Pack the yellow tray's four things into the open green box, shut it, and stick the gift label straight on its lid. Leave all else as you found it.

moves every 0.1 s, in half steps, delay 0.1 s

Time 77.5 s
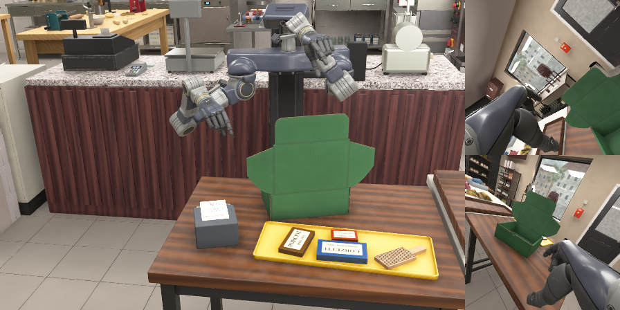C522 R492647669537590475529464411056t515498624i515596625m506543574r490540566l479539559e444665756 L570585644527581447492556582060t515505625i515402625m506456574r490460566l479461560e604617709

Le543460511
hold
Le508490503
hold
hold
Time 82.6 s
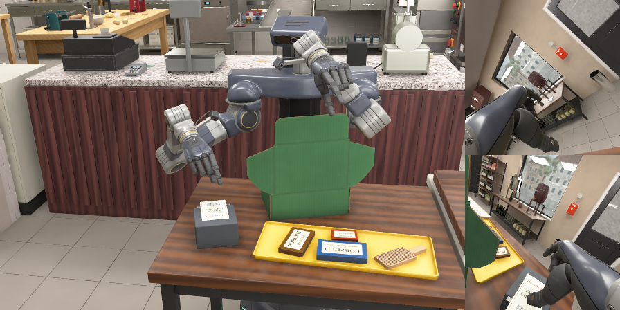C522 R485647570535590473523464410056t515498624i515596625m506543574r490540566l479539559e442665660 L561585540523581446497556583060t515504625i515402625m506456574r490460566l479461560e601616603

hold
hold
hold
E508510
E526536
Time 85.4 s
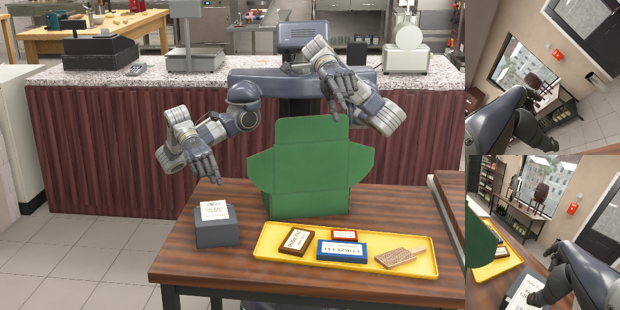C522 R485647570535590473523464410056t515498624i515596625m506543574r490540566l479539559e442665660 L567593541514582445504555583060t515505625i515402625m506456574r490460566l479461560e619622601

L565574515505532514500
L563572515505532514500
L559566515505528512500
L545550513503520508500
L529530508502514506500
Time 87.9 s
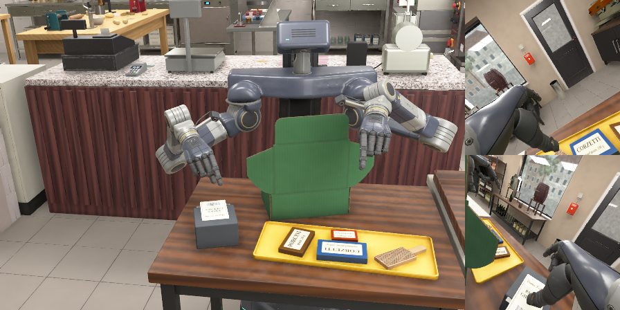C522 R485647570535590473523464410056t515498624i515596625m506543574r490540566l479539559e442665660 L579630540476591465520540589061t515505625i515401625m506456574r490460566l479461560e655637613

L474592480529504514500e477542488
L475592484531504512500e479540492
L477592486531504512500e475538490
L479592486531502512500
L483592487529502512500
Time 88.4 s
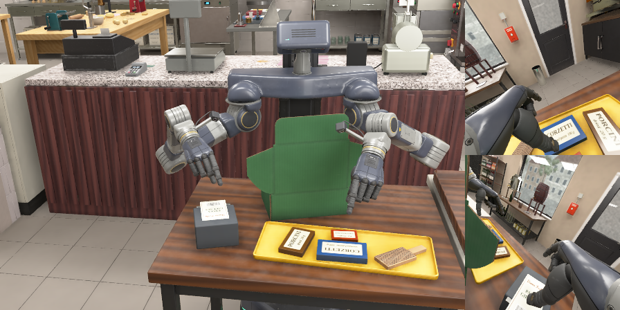C522 R485647570535590473523464410056t515498624i515596625m506543574r490540566l479539559e442665660 L571656536464593493520515597061t515505625i515401625m506456574r490460566l479461560e649649610

L485586491527502510500
L492566495521502508500
L496540498512502505500
L500518500
hold
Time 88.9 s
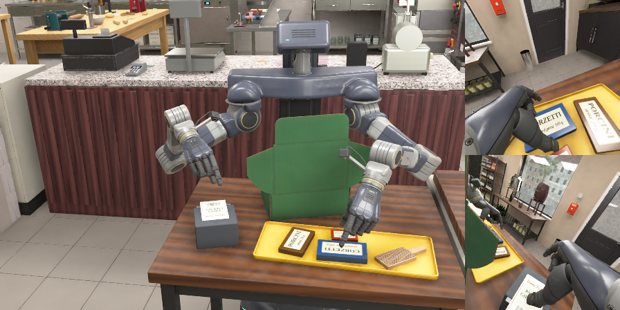C522 R485647570535590473523464410056t515498624i515596625m506543574r490540566l479539559e442665660 L569672535458590509522500598061t515505625i515401625m506456574r490460566l479461560e645656610

L502498502
hold
L502500502i500501500
L502512502t500495501i500506501m500500499r500500499l500500499e502502502
L502528500500498500500t499500500i500501500m500501500r500499500l500499500e502510506
L502540500t500495501i500504501m500500499r500500499e501520508
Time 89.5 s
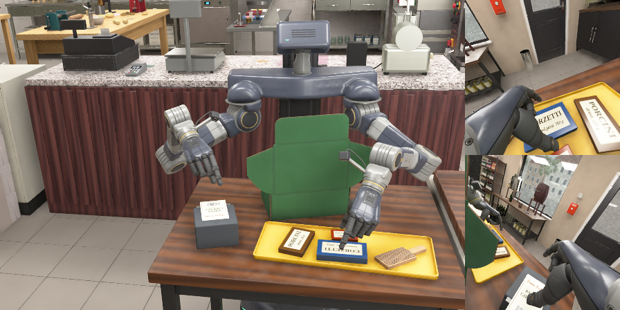C522 R485647570535590473523464410056t515498624i515596625m506543574r490540566l479539559e442665660 L569674534459591509521500598057t515503625i515404626m506456574r490460566l479461559e645656610

L502542500t500492501i500507501m500500497r500500498l500499498
L502536500t501500500i500501500m500499500r500500501l501500500
L502526500t500498500i500503500m500500499r500500499l501500499
L502514502t500506499i500494499m500500502r500500502l500500501
Lr500500501l500501501
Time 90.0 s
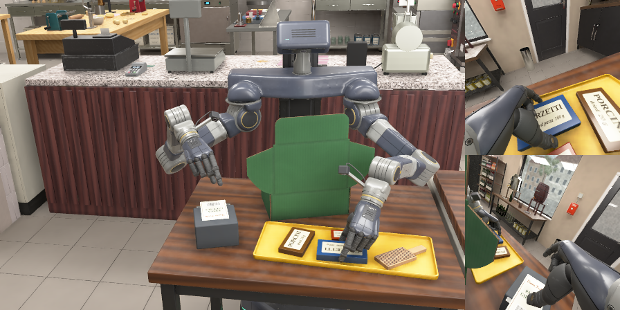C522 R485647570535590473523464410056t515498624i515596625m506543574r490540566l479539559e442665660 L569683534459591509521500598053t515500625i515407626m506456573r490460565l479460559e645662612

hold
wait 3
L500498502
hold
hold
R512496495500496500500i500499500 L500500502t500497500i500504500
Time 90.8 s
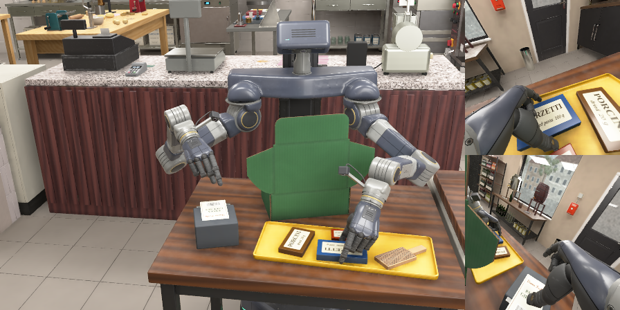C522 R485647570535590473523464410056t515498624i515596625m506543574r490540566l479539559e442665660 L569683534459591509521500598059t515503625i515403626m506456574r490460566l479461560e645662612

R523496488502490502500 L500502502
R542504477504482504500
R562514467504474504500 Lt500497500i500503500
R579518464506470504500 Li500503500
R588516467508468503500e529474432 Lt500497500i500503500
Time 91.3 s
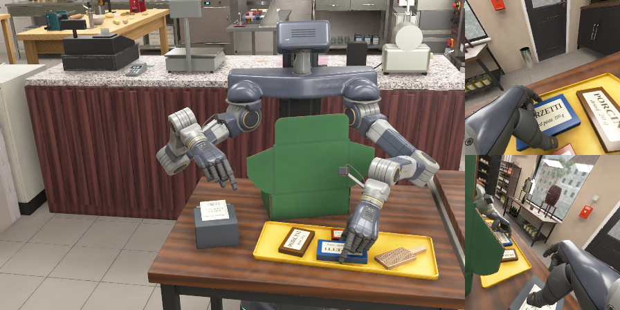C522 R496649564537591482538467413056t515498624i515595625m506543574r490540566l479539559e445662652 L569684534459591509521500598052t515499625i515408626m506456574r490460566l479461560e645662612

R590512471510468505500 L502496502i500503500
R588512471511470507500 L502492502t500497500i500498500
R586514471511470507500 L502484502i500503500r500500499
R582518474511470509500 L500474502t500492500i501509500m500500497r500500497l500499498
R576522476511470509500 L500460502t500487500i501515500l501500497
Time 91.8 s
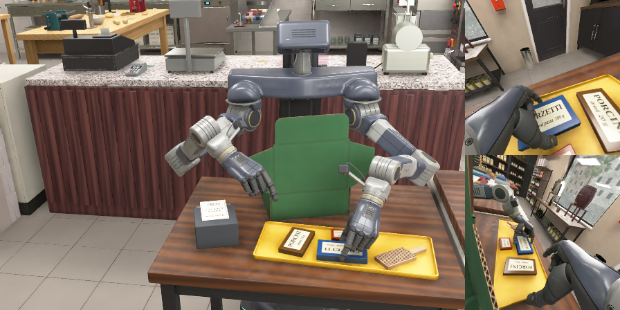C522 R519653556534594502564479426056t515498624i515595625m506543574r490540566l479539559e455655633 L569682534459591509521500598049t515497625i515409626m506456574r490460566l479461560e645661612

R570526477511470509500e562466441 L500448504t500490500i501511500m500500497r500500497
R564534477511470509500 L507430512500496500500t500486499i500513499m500500497r500500497l501499497e507462491
R557538482509470511500 L516418519500494502500t499501500i499503500m500500503r500500503l500500502e516458495
R535526491505482508500 L515444515t500498500i499505500l500500503
Lt500498500i500504500
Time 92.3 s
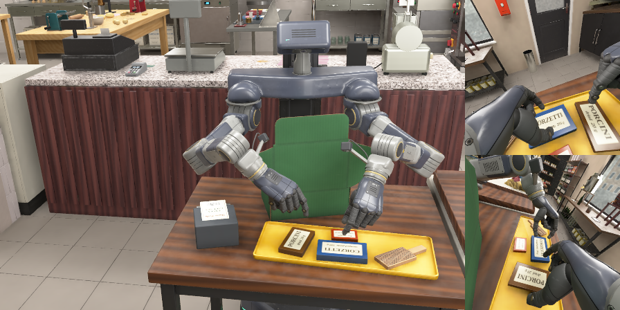C522 R536662550521596520583493445056t515498624i515595625m506543574r490540566l479539559e472647617 L571665536458590507518500598027t515483625i515426625m506456572r490460564l479461557e647653610

Li500506500
R498500502500500500500 L498498502t500495500i500506500
Lt500495500i500505500
Lt500504500i500491500
L500498502t500514500i500481500
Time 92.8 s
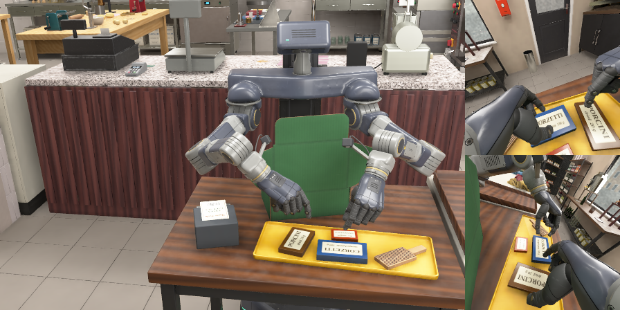C522 R537663550521596520584493446056t515498624i515595625m506543574r490540566l479539559e474646616 L571664536458590508518500598018t515478625i515433626m506456574r490460566l479461559e647652610

L500496502t500523500i500473500
Lt500522500i500477500
hold
Li500495499
hold
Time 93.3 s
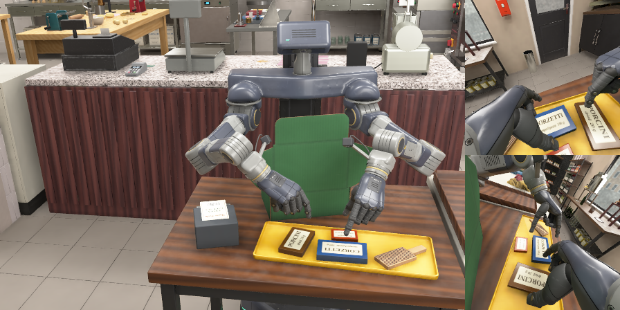C522 R537663550521596520584493446056t515498624i515595625m506543574r490540566l479539559e474646616 L571664536458590508518500598061t515505625i515401626m506456574r490460566l479461559e647652610

L498502502
L496516500t500494501i500504501m500500499r500500499l500500499
L492534497500502500500t500499500i499500500m500501500r500499500l500500501
R500498502 L487552491500504498500r500499500l500500501
L487562491498504498500i500498499m500500501r500500501l500500501
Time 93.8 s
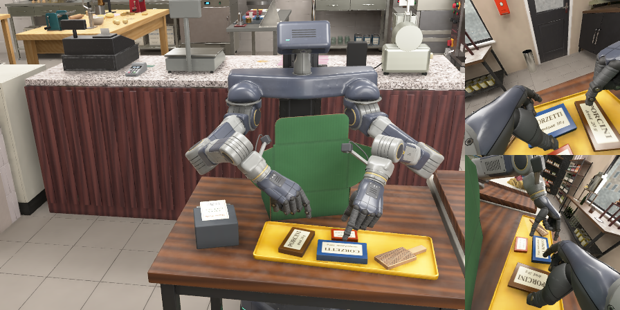C522 R537663550521596520584493446056t515498624i515595625m506543574r490540566l479539559e474646616 L570669535458590508519500598057t515502625i515403626m506456574r490460566l479461560e647654610

L492558495
L496546498500502500500e496518504
L498534500
L500522500
L500510502
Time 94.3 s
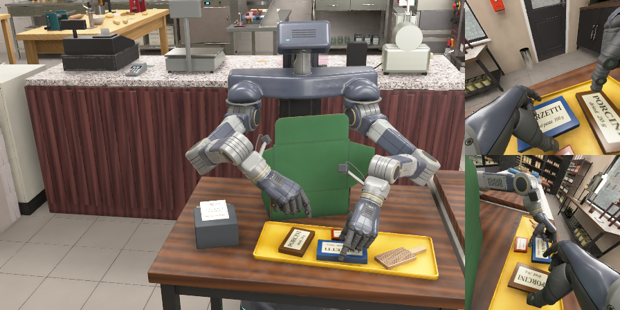C522 R537662550521596520584493446056t515498624i515595625m506543574r490540566l479539559e474646616 L568682534459591509521500598060t515504625i515402625m506456575r490460567l479461560e645661611

hold
hold
R494504502498500498500 L500500502i500503501
R490510501498498494500 Lt500497500i500507501
R484514499497496492500 L500502502i500506500
R488518497500492494500 L500500502t500497500
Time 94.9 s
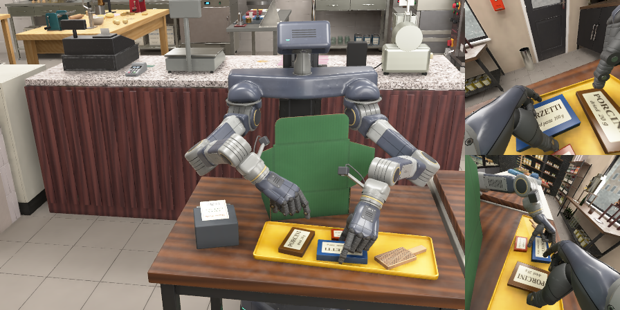C522 R536664550522595520584491446056t515498624i515595625m506543574r490540566l479539559e473648617 L569683534459591509521500598058t515504625i515405626m506456575r490460567l479461560e645662612

R512524495504486504500 Lt500497500i500503500
R538528495507482513500 Lt500497500i500505500
R536526499507486515500 Li500505500
R520522500505492512500 Lt500497500i500499500
R504512502500496506500 Li500503500m500500499r500500499l500500499
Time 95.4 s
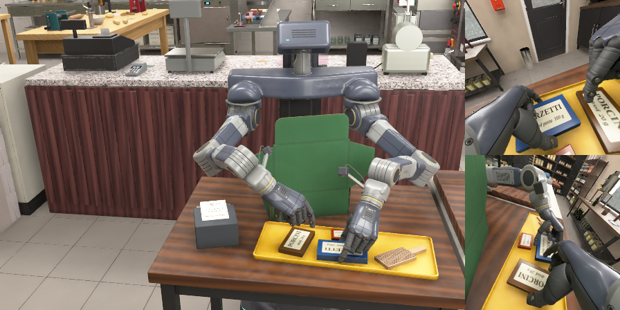C522 R539670549515595526590497456056t515498624i515595625m506543574r490540566l479539559e481646613 L569684534459591509521500598051t515499625i515411625m506456575r490460567l479461560e645662612

Lt500488500i501511500m500500497r500500497l501500497
L498496502t500481500i501521499
L500492502t501480500i501521499m500500497r500500497
L500486502t501479499i501523498m500500497r500500497l501500497
L500478502m500500497r500500497
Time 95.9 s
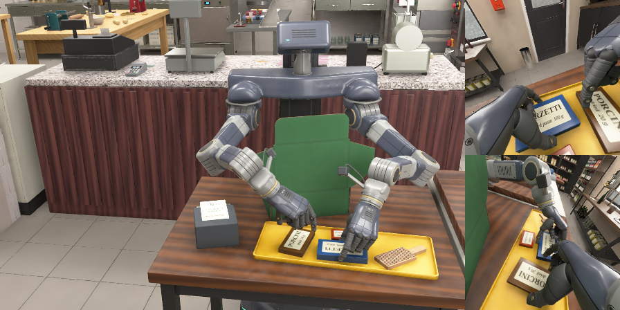C522 R540672549512596526591500458056t515498624i515595625m506543574r490540566l479539559e483646612 L569683534459591509521500598048t515497625i515413625m506456572r490460564l479461557e645662612

L498462502t501478499m500500497r500500497
L500448504i502521498m500500497r500500497l500500498
L507430510500498500500
L513414517500494500500m500500497r500499497l500500498e512456493
L526408528498494502500e524456500
